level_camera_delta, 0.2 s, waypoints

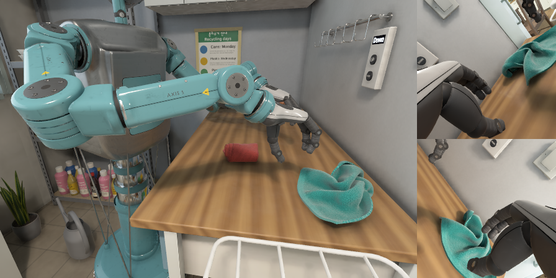R 189 201 440, 30 95 6, 93 -30 20, 49, tips 15 15 125, 21 79 126, 4 79 125. L 243 205 680, 24 95 -19, -75 31 59, 48, tips 15 -16 124, 21 -79 125, 4 -79 125. Base. Camera 1163, -1 36 93, 100 2 0

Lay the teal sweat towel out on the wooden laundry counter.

R499500500500500500501t500500500i500501500m500500500 L500499500500500500501t500500500i500500500m500500500 B531402517
